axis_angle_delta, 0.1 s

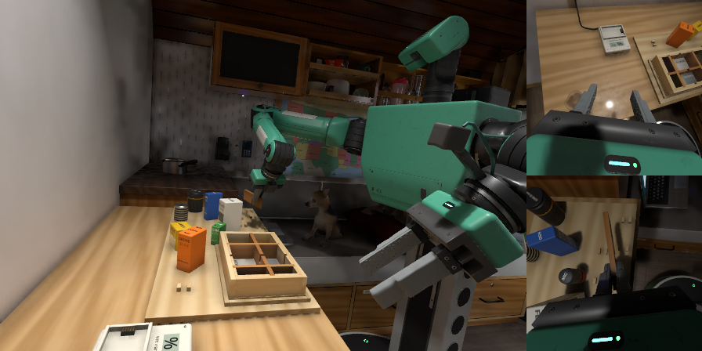R 426 -330 868, 4 -57 -82, -100 -6 0, 8. L 574 326 947, 57 -41 -71, -57 -82 1, 60. Camera 833 534 1096, -43 -89 -15, -90 42 10

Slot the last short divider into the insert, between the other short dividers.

right position: 1.2 4.2 2.0; rotation: 0.00 0.01 1.00 9.3; gripper: 0.0
left position: 0.0 0.0 0.0; rotation: 0.04 -0.86 -0.51 0.1
